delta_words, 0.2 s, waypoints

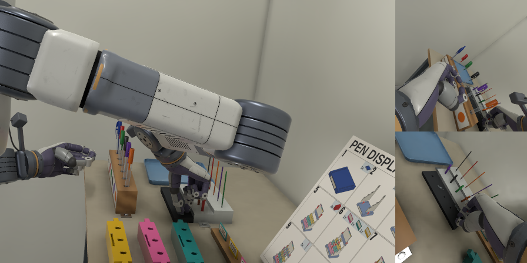R 25 437 1076, 5 100 -2, 73 -2 68, 0, tips 15 39 124, 16 57 125, 7 44 72, -10 40 64, -22 39 57. L -188 369 1143, 99 7 14, 14 0 -99, 3, tips 18 -34 106, 18 -61 108, 6 -43 74, -10 -40 66, -21 -40 59. Camera 1245, 3 23 97, 99 -13 0

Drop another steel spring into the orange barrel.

R right 0 tipaway 0 open 1t500501500i500498500m500500500r500501498l500500500 L right 0 tipaway 0 open 1t500500500i499500500m501500499r500500500l499500500
